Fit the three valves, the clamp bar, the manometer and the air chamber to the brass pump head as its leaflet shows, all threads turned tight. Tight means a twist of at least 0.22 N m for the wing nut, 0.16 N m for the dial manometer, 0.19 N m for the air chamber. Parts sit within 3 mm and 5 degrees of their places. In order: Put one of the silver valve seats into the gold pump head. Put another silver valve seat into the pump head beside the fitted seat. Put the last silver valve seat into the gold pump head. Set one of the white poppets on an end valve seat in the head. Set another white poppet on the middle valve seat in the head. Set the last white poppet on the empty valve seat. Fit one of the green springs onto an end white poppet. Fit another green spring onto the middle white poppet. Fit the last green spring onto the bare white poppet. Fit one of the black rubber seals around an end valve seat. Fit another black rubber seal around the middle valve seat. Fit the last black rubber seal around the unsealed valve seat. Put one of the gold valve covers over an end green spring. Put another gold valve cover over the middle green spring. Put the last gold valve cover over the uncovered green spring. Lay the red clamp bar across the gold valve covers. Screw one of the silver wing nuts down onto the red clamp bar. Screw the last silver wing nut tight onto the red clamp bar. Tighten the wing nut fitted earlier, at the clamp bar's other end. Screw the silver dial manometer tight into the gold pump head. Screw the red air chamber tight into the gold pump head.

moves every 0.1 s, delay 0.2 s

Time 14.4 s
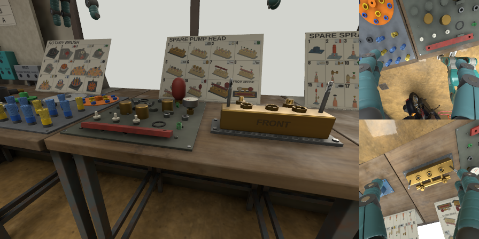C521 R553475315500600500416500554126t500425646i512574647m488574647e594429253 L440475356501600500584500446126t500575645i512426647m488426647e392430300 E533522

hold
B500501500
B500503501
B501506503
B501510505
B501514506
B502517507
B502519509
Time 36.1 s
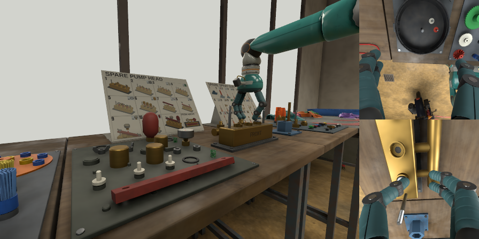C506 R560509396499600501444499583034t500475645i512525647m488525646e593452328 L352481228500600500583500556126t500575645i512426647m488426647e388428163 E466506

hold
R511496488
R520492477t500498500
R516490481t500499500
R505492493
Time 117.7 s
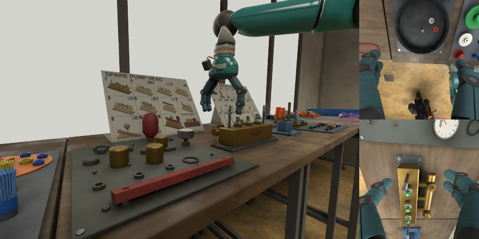C506 R525501371497600503433496574090t500443646i512549646m488550647e592452328 L352481228500600500583500556126t500575645i512426647m488426647e389428163 E466506

R432503492500478499500t500509500i500488487m500487486e443516528
R433503492500477499500t500509496i500490490m500489488
R433504491500477499500t500510492i500497495m500496493
R433506491500478500500t500509489i500498499m500497498
R433508492500478500500t500512487i500499500
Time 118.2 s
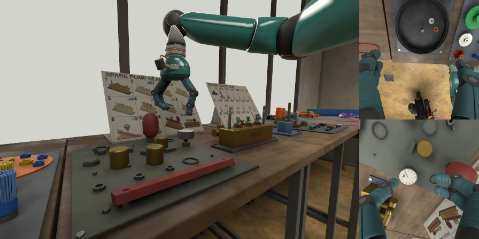C506 R493502367498600501411498546060t500454645i512531632m488532633e564461344 L352482228500600500583500556126t500575645i512426647m488426647e389428163 E466506

R433510492500479500500t500509495i500498499m500498499
R435513491501480499500t500505502i500494498m500494498e436503494
R442517492501483499500t500497503i500499500m500499500e444502490
R451520494501487500500t500500496i500501501m500501501
R467523496500492501500t500501494
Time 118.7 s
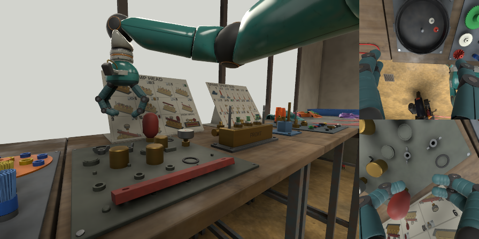C506 R454508362500600500400500504041t500469635i512527630m488527630e529465346 L352482228500600500583500556126t500575645i512426647m488426647e389428163 E466506

R482524498500495501500t500501497i500499500m500499500
R493519500t500505499i500495498m500495498
R497511500t500503499i500500499m500499500
R500505500t500501499i500502500m500502500
hold
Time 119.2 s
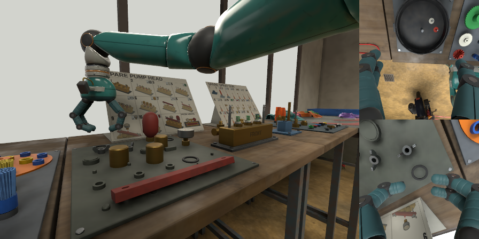C506 R441518361499600500400499493038t500470630i512526630m488526630e513469342 L352481228500600500583500556126t500575645i512426647m488426647e389428163 E466506

hold
hold
R500505500t500501500
R500510500t500503499i500498500m500498500
R500515500t500502500
R500517500t500502499
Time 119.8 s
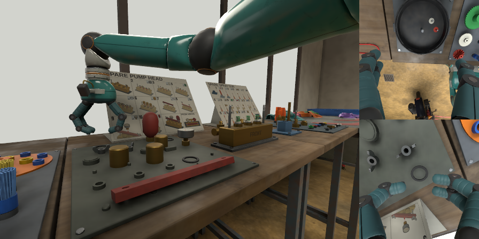C506 R441519361499600500400499493041t500470629i512528630m488529630e514470342 L352481228500600500583500556126t500575645i512426647m488426647e389428163 E466506

R500517500t500504499i500497499m500497499
R500514500t500500501i500500501m500500501
R500510500t500499501
R500507500i500501501m500501501
hold
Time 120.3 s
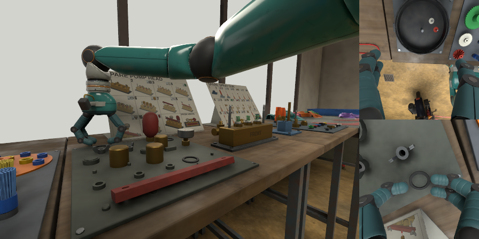C506 R441527361499600500400499493034t500474629i512526630m488526630e514474342 L352481228500600500583500556126t500575645i512426647m488426647e389428163 E466506

hold
hold
Rt500501500i500499500m500499500
Rt500503499i500498499m500498499
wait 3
Rt500501501i500497501m500497501
Rt500499500i500500501m500499500
Rt500501500i500499500m500499500
Rt500499500
Rt500501500i500498500m500498500
R500501500i500498500
Ri500500501m500500501
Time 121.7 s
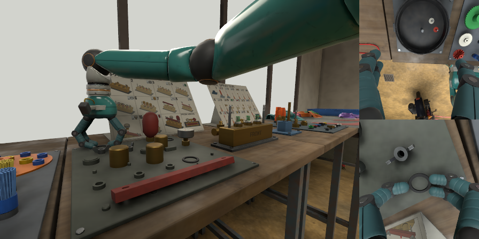C506 R441529361499600500400499493031t500475629i512524630m488524630e514475342 L352481228500600500583500556126t500575645i512426647m488426647e389428163 E466506

R500502500t500502500i500499500m500499500
hold
hold
Ri500499500
Rt500502500
Rm500499500
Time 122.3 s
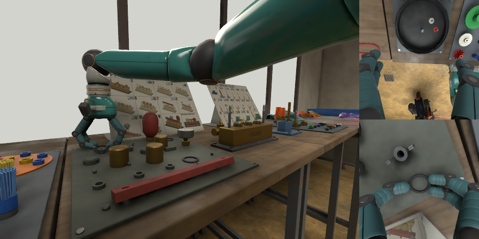C506 R441529361499600500400499493029t500477629i512522630m488522630e514476342 L352481228500600500583500556126t500575645i512426647m488426647e389428163 E466506

hold
hold
R500495500
R501488500
R503477501500502500500i500498499m500498499
R508469502500505500500t500501499
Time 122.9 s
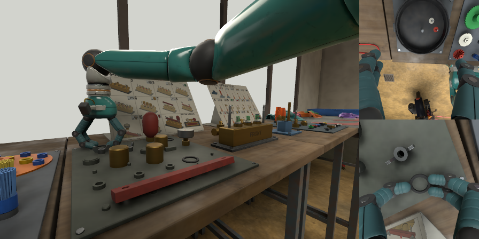C506 R441529361499600500400499493027t500478629i512522630m488522630e514475342 L352481228500600500583500556126t500575645i512426647m488426647e389428163 E466506

R519463505500507500500
R531462507500509500500i500499500m500499500
R544465510500511500500e540481510
R553470512500512500500
R560475514499514500500
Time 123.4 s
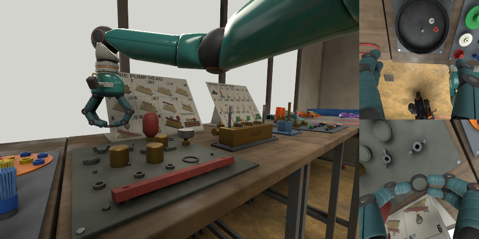C506 R449512363499600500400499503025t500478629i512520630m488521630e521468345 L352481228500600500583500556126t500575645i512426647m488426647e389428163 E466506

R562482514499515499500
R562486515499516499500
R563489515500516500500
R564491515500517500500t500500501e555490489
R564493514499517499500e552489486
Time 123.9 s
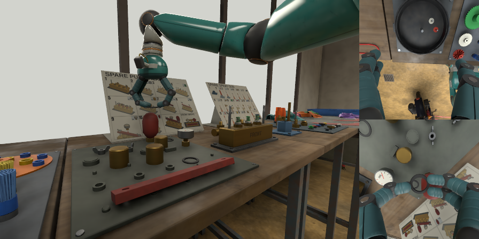C506 R477501369499600501403499525025t500478629i512520630m488521630e549462347 L352482228500600500583500556126t500575645i512426647m488426647e389428163 E466506

R564495515499517499500e550489482
R564496515500516500500i500501500
R564498515500516500500m500500501
R564498515500516500500
R564500515500515500500
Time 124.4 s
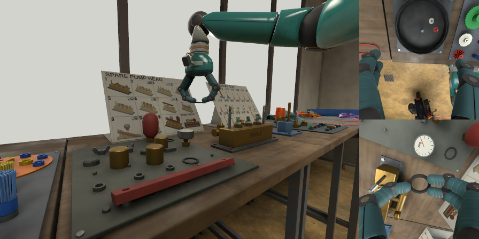C506 R515497378499600501418499557025t500478630i512520630m488521630e577457339 L352482228500600500583500556126t500575645i512426647m488426647e389428163 E466506

R564501514500514500500
R562504514500512499500
R557507513500511499500
R547511511500509500500
R536514508500506500500i500500501
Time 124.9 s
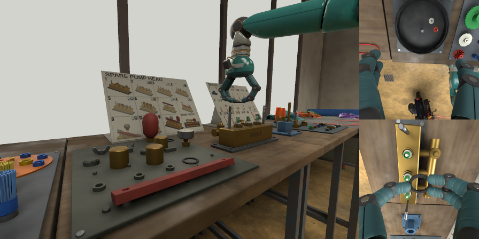C506 R549497385499600501436499577026t500478630i512521630m488521631e594451326 L352482228500600500583500556126t500575645i512426647m488426647e389428163 E466506

R521517505500503500500
R510517503
R502514501
R500509500
hold
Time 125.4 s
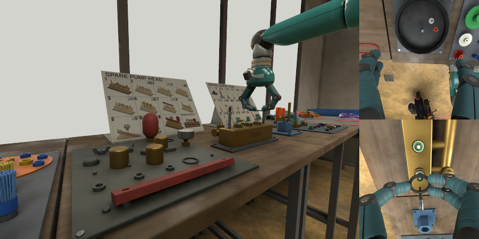C506 R566504389498600500444499583026t500478630i512521631m488521631e598448321 L352482228500600500583500556126t500575645i512426647m488426647e389428163 E466506

hold
hold
R499500500
R499501500
R499503500
R500505500
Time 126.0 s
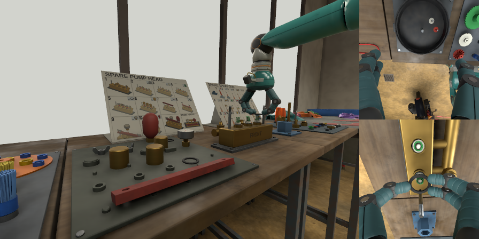C506 R566507389499600501444499583027t500478630i512521631m488521631e598448321 L352482228500600500583500556126t500575645i512426647m488426647e389428163 E466506

R500505500
R500505500
R500505500
R500506500
R500506500
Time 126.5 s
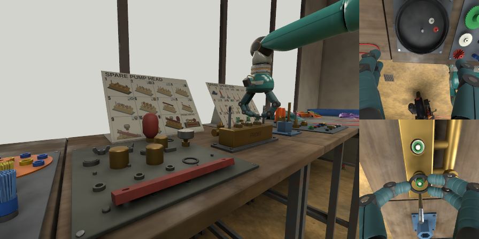C506 R566510389499600501444499583027t500478630i512521631m488521631e598449321 L352482228500600500583500556126t500575645i512426647m488426647e389428163 E466506

R500506500
R500506500
R500505500
R500505500
R500505500
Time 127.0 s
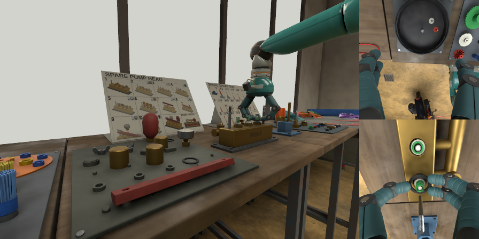C506 R566513389499600501444499583027t500478630i512521631m488521631e598449321 L352482228500600500583500556126t500575645i512426647m488426647e389428163 E466506

R500506500
R500506500
R500504500
hold
hold
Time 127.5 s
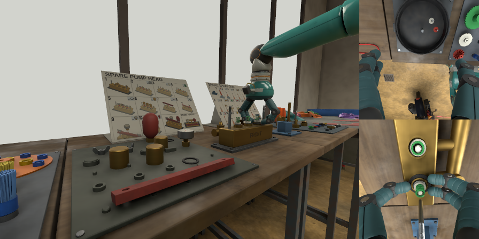C506 R566516389499600501444499583027t500478630i512521631m488521631e598450322 L352482228500600500583500556126t500575645i512426647m488426647e389428163 E466506

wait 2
Rt500499500i500501500m500501500
Rt500497500i500503500m500503500
Rt500496500i500504500m500504500
Rt500495500i500506500m500506500
Rt500495500i500504500
Rt500497500m500502500
Rt500499500
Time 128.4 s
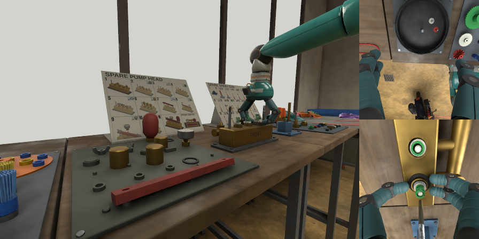C506 R566516389499600501444499583032t500475630i512524631m488524631e598450322 L352482228500600500583500556126t500575645i512426647m488426647e389428163 E466506

hold
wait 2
R500493500
R499484499500501500500
R495474495500504500500
R488469490500507500500
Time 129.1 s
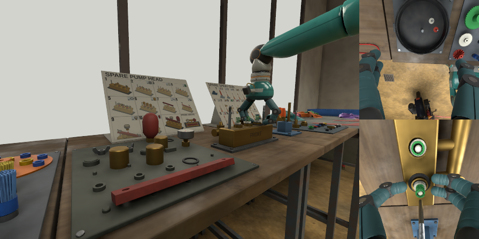C506 R566515389499600501444499583038t500472630i512527631m488527631e598449321 L352482228500600500583500556126t500575645i512426647m488426647e389428163 E466506

R477469481500511500500
R466473471500514500500t500498500i500502500m500502500
R456480463500518500500
R449487458499521500500
R446493455499522500500
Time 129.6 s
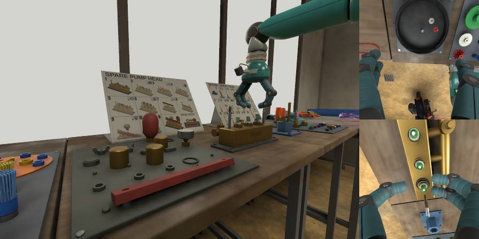C506 R556500381499600501457498590039t500472630i512527631m488527631e599446319 L352482228500600500583500556126t500575645i512426647m488426647e389428163 E466506

R446498455499523500500
R447502455499524501500
R446506455499524501500e477513524
R448513457499522500500e471514527
R451519460500520500500e468515527
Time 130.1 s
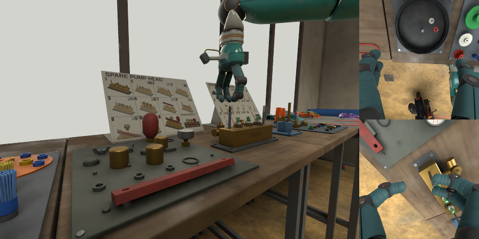C506 R528497358500600501496499600042t500470630i512529631m488529631e595450325 L352482228500600500583500556126t500575645i512426647m488426647e389428163 E466506

R460529467500518501500
R470535475499515501500
R483536484499510501500
R491532492500506501500
R497523498
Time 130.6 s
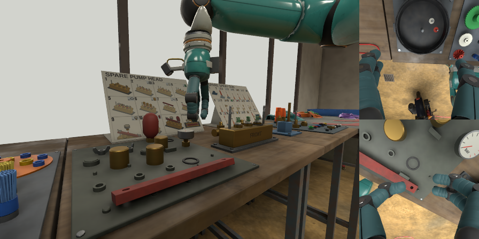C506 R505509338500600501530499595042t500470630i512529631m488529631e579458338 L352482228500600500583500556126t500575645i512426647m488426647e389428163 E466506

R499513500
R501505500500500500500
hold
R500500500
hold
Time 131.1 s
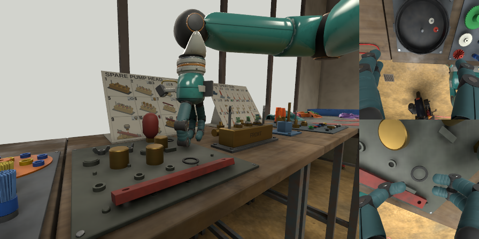C506 R502519336500600501535499594042t500470630i512529631m488529631e577463339 L352482228500600500583500556126t500575645i512426647m488426647e389428163 E466506

R500501500t500502499i500499499m500499499
R500505500t500502500i500498500m500498500
R500510500
R500514501m500499500
R500516501i500499500
R500516500
